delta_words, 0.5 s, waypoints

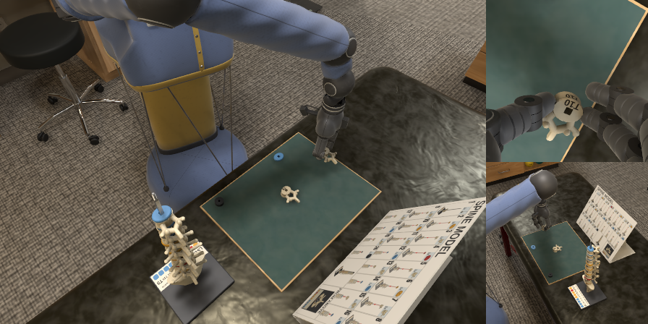R 225 799 659, 1 100 2, 44 -2 90, 28, tips 0 -23 177, 15 29 178, -15 25 181. Base. Camera 1551, -2 79 61, 100 3 0

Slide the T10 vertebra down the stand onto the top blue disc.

R left 99 up 127 near 95 tipright 1 close 15t500506498i500500500m500490497 B500500500
